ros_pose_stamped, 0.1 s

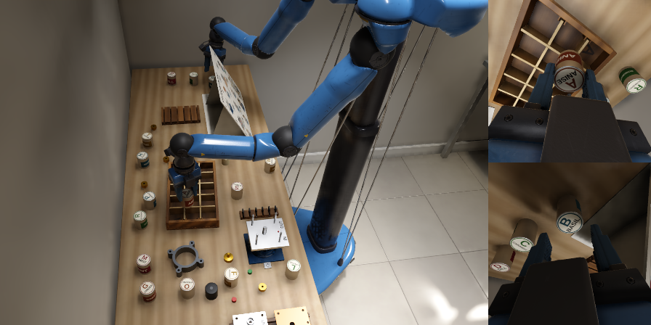R 304 -644 935, 15 14 -98, -67 75 0, 59. L 573 126 969, -1 0 -100, 97 23 -1, 42. Base. Camera 683 1018 2017, -23 -67 -71, -96 28 5
right_pose: {position: {x: 0.3037, y: -0.6436, z: 0.9346}, orientation: {x: -0.354, y: 0.929, z: 0.039, w: 0.097}}
right_gripper: {position: 0.0590}
left_pose: {position: {x: 0.5725, y: 0.1260, z: 0.9691}, orientation: {x: -0.622, y: -0.783, z: 0.000, w: 0.004}}
left_gripper: {position: 0.0423}
base: {forward: 0.0000, left: 0.0000, turn_left: 0.000}

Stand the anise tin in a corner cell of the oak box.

right_pose: {position: {x: 0.3037, y: -0.6437, z: 0.9347}, orientation: {x: -0.354, y: 0.929, z: 0.039, w: 0.097}}
left_pose: {position: {x: 0.6008, y: 0.1329, z: 0.9688}, orientation: {x: -0.521, y: -0.853, z: -0.003, w: 0.001}}
left_gripper: {position: 0.0327}
